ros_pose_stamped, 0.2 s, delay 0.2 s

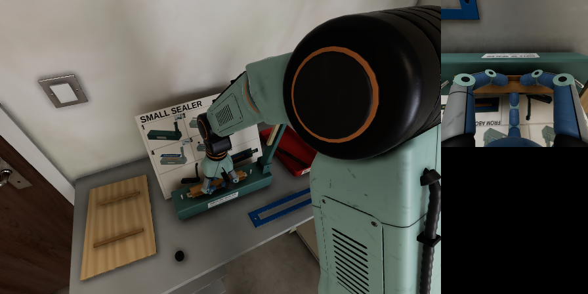R 416 84 77, 0 0 -100, 41 91 0, 25, tips 0 -21 132, 17 9 132, -19 10 132. Base. Camera 50 186 635, 67 -21 -71, -30 -96 0
pose: {position: {x: 0.4162, y: 0.0838, z: 0.0775}, orientation: {x: -0.207, y: -0.978, z: -0.001, w: 0.002}}
gripper: {position: 0.0249}
thumb: {thumb_x: 0.0000, thumb_y: -0.0206, thumb_z: 0.1316}
index: {index_x: 0.0169, index_y: 0.0090, index_z: 0.1317}
middle: {middle_x: -0.0190, middle_y: 0.0103, middle_z: 0.1321}
base: {forward: 0.0000, left: 0.0000, turn_left: 0.000}

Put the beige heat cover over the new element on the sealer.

pose: {position: {x: 0.4152, y: 0.0838, z: 0.0759}, orientation: {x: -0.206, y: -0.978, z: -0.010, w: -0.028}}
gripper: {position: 0.0103}
thumb: {thumb_x: 0.0000, thumb_y: -0.0192, thumb_z: 0.1308}
index: {index_x: 0.0139, index_y: 0.0080, index_z: 0.1297}
middle: {middle_x: -0.0141, middle_y: 0.0083, middle_z: 0.1297}
base: {forward: 0.0000, left: -0.0001, turn_left: 0.000}
